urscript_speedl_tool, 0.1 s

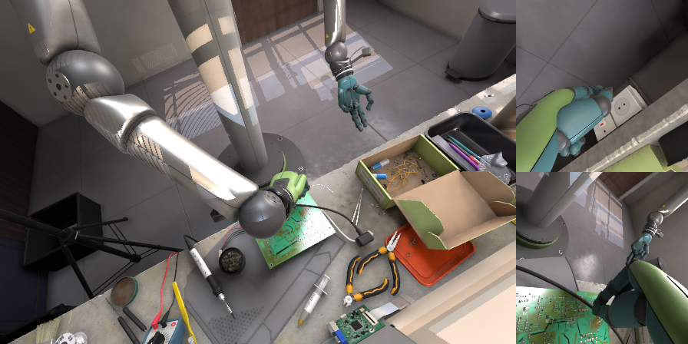R -11 529 235, 25 97 -2, 9 0 100, 0, tips 15 42 125, 17 51 126, 6 44 69, -10 40 61, -21 40 55. L 256 596 569, 32 -6 -95, -3 -100 5, 31, tips 49 -86 79, 24 -129 112, 4 -133 118, -9 -31 78, -18 -33 72. Camera 1150, -15 84 52, 98 18 0

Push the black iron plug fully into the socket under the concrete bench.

speedl(in_tool([-0.014, -0.001, -0.031, 0.00, 0.00, 0.00]), a=5) # right
rq_move(255) # right
set_thumb([0.000, 0.000, 0.000]) # right
set_index([0.000, 0.000, 0.000]) # right
set_middle([0.000, 0.000, -0.009]) # right
set_ring([0.000, 0.000, 0.000]) # right
set_little([-0.003, 0.000, -0.013]) # right
speedl(in_tool([0.000, 0.000, 0.000, 0.00, 0.00, 0.00]), a=5) # left
rq_move(174) # left
set_thumb([0.000, 0.000, 0.000]) # left
set_index([0.000, 0.000, 0.000]) # left
set_middle([0.000, 0.000, 0.000]) # left
set_ring([0.000, 0.000, 0.000]) # left
set_little([0.000, 0.000, 0.000]) # left
